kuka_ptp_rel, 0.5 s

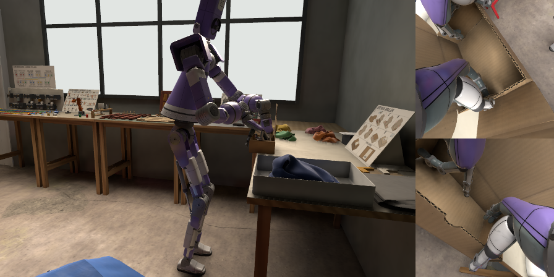R joints 31 23 -63 109 -14 -97 57, 364 -91 838, -1 -34 -94, 100 -6 1, 89, tips 14 -7 124, 24 97 125, 8 96 125, -9 41 65. L joints 47 29 -61 95 40 -70 -33, 419 86 827, 19 41 -89, -16 91 38, 52, tips 21 -35 124, 20 -47 116, 2 -157 98, -10 -38 58. Torso joints 522. Base. Camera 415 -1579 1165, -21 96 -20, 98 22 2

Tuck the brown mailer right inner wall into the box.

R: PTP_REL {A1 0.55, A2 1.74, A3 -0.36, A4 3.99, A5 2.22, A6 0.65, A7 -0.54}
R: GRIP(86.7)
L: PTP_REL {A1 -0.17, A2 -0.02, A3 -0.07, A4 -0.16, A5 -0.01, A6 0.16, A7 -0.03}
L: GRIP(40.0)
L: SET_thumb({thumb_x 0.8, thumb_y -0.1, thumb_z 0.1})
L: SET_middle({middle_x 6.6, middle_y -14.3, middle_z -20.3})
SET_torso({t1 0.9})
